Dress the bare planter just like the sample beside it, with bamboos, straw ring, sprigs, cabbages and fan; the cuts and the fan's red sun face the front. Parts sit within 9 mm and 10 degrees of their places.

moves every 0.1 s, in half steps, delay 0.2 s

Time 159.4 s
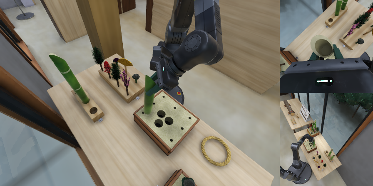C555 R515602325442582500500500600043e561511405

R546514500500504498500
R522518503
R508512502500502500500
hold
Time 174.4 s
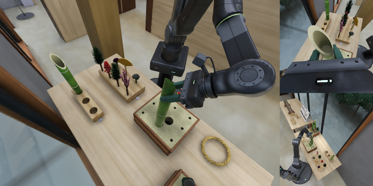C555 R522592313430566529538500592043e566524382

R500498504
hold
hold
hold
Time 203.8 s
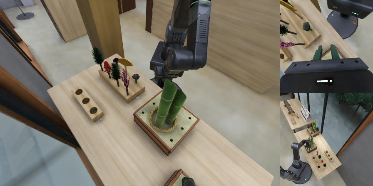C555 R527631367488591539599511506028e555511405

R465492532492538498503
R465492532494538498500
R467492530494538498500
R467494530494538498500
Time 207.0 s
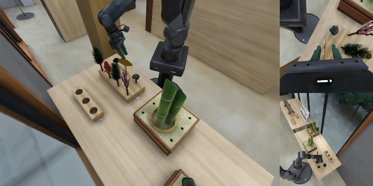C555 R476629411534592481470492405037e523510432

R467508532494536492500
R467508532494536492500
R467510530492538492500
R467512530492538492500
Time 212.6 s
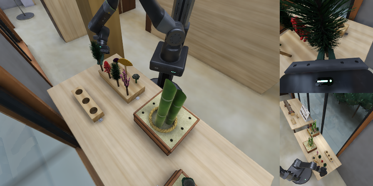C555 R431647417490559420401500513011e487531451

R510436409494516504500
R509444401494520504500
R511448401494522504500
R511448401492522504500
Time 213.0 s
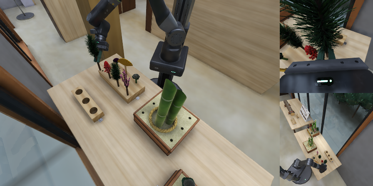C555 R432632400480557420403499523011e500521442

R511450401492524504500
R511450399492526506500
R511448401492528506500
R511448403492530504500
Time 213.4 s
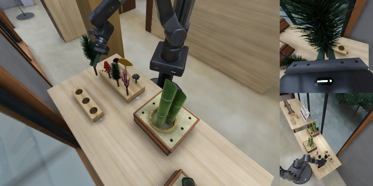C555 R434622378465552422408498540011e512515433

R511448403492532504500
R514448405492532504500
R516446407494532504500
R520446407496530502500
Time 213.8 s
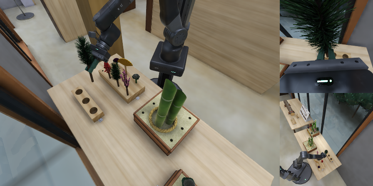C555 R436611357446546430420498560011e523511426

R526446407496530500500
R530450408498526498500
R534454410500524496500
R538456410502520494500
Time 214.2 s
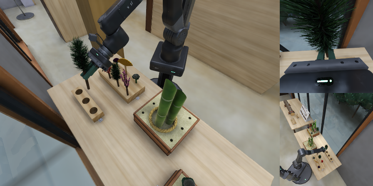C555 R441600337431544442435499576011e530510420

R544458410502516492500
R550462410504514492500
R554464411504512492500
R560468413504510492500
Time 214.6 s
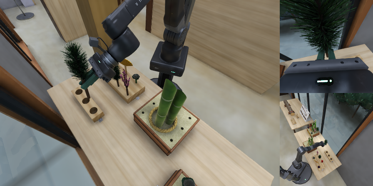C555 R449592318426549454447501585011e533512411

R564472417504506492500
R568478419504504494500
R572482420504504494500
R580488422504506494500
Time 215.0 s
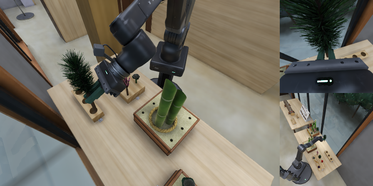C555 R462586299426555460453501588011e536515401

R585496428504506494500
R589506436504504494500
R594516446504504494500
R596528457502506496500
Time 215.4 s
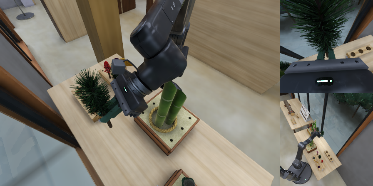C555 R479584282428559465457500590011e540521389

R599538467502506498500
R597548481502506500500
R594554494500508500500
R590562506500508500500
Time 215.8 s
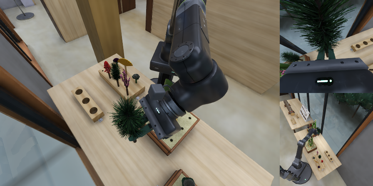C555 R499591274428562469460499592011e548526380

R587564516500508502500
R581570526500506502500
R576572534498506502500
R568574543498506502500
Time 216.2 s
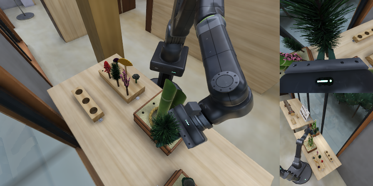C555 R519605275425561474466499594011e557529376

R562576547498504502500
R550576548498504502500
R538574542
R521560527
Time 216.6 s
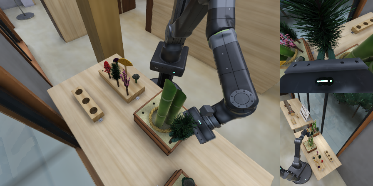C555 R534624285423559475469500595011e565531373

R507542512
R500520504500500500500
hold
hold
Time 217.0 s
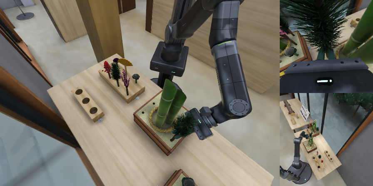C555 R537633288423559476470500595011e567534370

hold
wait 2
R496498504
hold
hold
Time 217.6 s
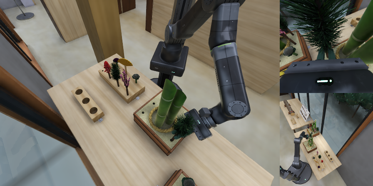C555 R537633288423559476470500595011e567534370

hold
R500506504
R500514506
R500518504
R498520502
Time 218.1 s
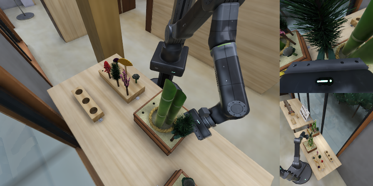C555 R537635289423559476470500595011e567535370

R498526502
R500534502
R500544502
R500548502
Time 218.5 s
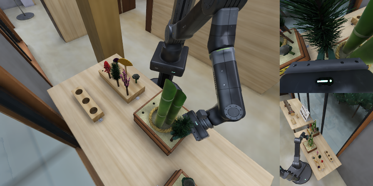C555 R537640289423559476470500595011e567538367

R498544502
R498532502
R498516504
R500504504
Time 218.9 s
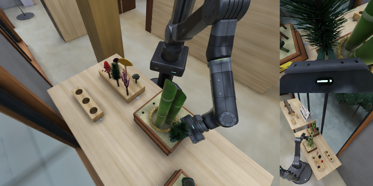C555 R537650289423559476470500595011e568543362

hold
hold
R498498502500500500517
hold
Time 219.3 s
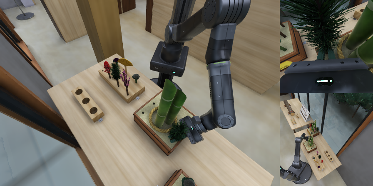C555 R537651289423559476470500595011e568544362

hold
hold
hold
hold
hold
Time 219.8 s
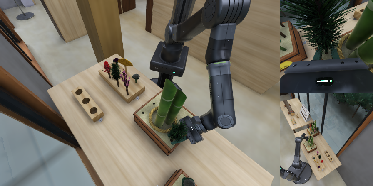C555 R537651289423559476470500595028e568544362

hold
R514486505
R533472512
R553456518
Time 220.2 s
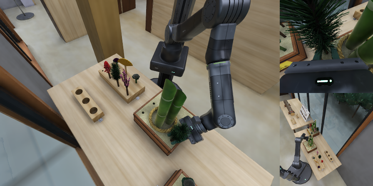C555 R538651289423559476470500595028e569543362

R561444519500498500500
R563426515500490500500
R558410507498484500500
R542396498496476502500
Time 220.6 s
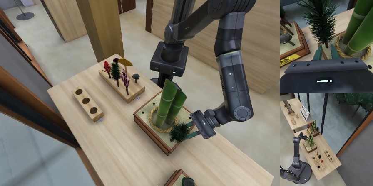C555 R550639292424559473467500594028e574536370

R525392489494468504500
R509388486492464504500
R497388484490464506500
R483390485488464509500
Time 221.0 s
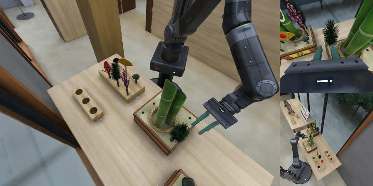C555 R557617290430555455447502585028e574523385

R475394487488464511500
R468394494487466513500
R464398498485466513500
R456402504485468515500
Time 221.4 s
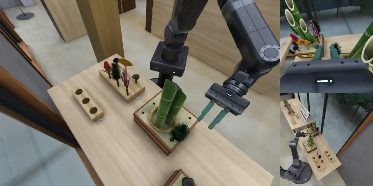C555 R552594287441546433427504568028e567513401

R452406508485468515500
R447410517487468517500
R441416525487468519503
R435424533487470519500
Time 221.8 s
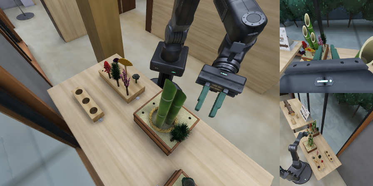C555 R542574288455532417412501548028e560507418

R432434541489470519500
R426450552493470518500
R423464562495470518500
R423482566499474516500
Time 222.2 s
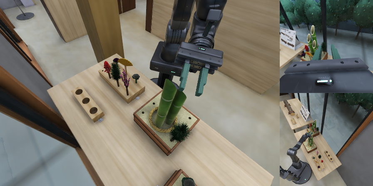C555 R528560297472520406404491527031e557504434

R427500568505476512500
R427516568508480508500
R425528572512482505503
R427536574514484503500
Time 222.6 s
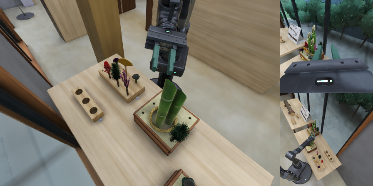C555 R512560311487520403402482509031e557503442

R427542574516486499500
R429546573516488497500
R431548573518490495500
R433550575518492493500
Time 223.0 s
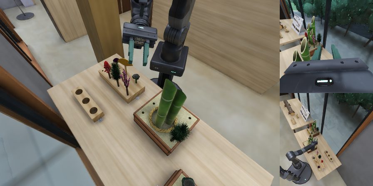C555 R496568327498530405402481496034e555503441

R433550575518492493500
R435552575516494493500
R438552577516494491503
R440550579516494491500
